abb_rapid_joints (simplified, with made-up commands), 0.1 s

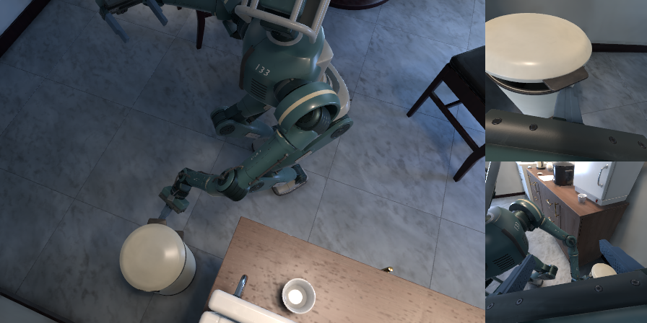R joints 89 36 -38 88 -43 91 -46, 386 -92 1061, -28 87 -40, 89 39 23, 110. L joints 56 10 -120 56 9 -63 -51, 573 164 381, 75 34 -57, 42 -91 1, 0. Torso joints 121. Camera 425 610 1707, -17 -37 -91, -92 40 0
T_ROB_R: MoveAbsJ [89.4,36.1,-37.6,87.6,-42.8,91.2,-46.1], v10, fine, tool0;
T_ROB_R: g_MoveTo 110.0;
T_ROB_L: MoveAbsJ [56.4,9.7,-119.7,55.7,9.2,-63.1,-50.5], v10, fine, tool0;
T_ROB_L: g_MoveTo 0.0;
Set_torso [121.5];

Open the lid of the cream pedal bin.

T_ROB_L: MoveAbsJ [59.4,10.3,-115.2,57.8,15.6,-70.4,-53.1], v300, fine, tool0;
